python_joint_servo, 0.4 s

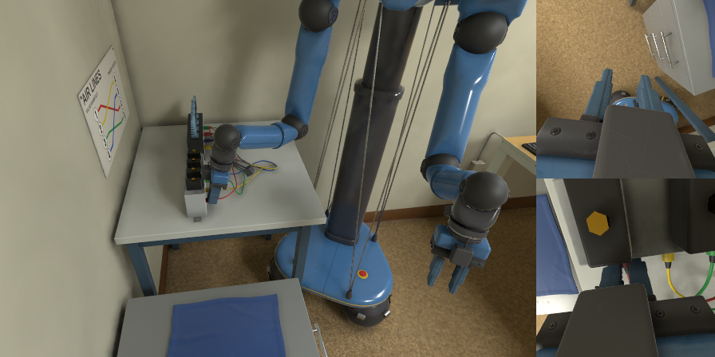R joints 20 4 108 -8 -100 34, 459 -385 48, 14 -20 -97, -83 -55 0, 14. L joints 6 20 104 2 -109 -5, 577 262 142, 25 0 -97, -1 -100 0, 33. Torso joints 675. Base. Camera 1120 58 745, -73 -29 -62, -39 92 3
right.servo_j([0.347, 0.071, 1.880, -0.145, -1.748, 0.599])
right.gripper.move(0.014)
left.servo_j([0.101, 0.352, 1.810, 0.027, -1.907, -0.095])
left.gripper.move(0.033)
torso.move(0.675)
base.move(0.000, 0.000, 0.000)

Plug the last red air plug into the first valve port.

right.servo_j([0.348, 0.071, 1.878, -0.159, -1.735, 0.602])
right.gripper.move(0.000)
left.servo_j([0.096, 0.353, 1.810, 0.024, -1.908, -0.092])
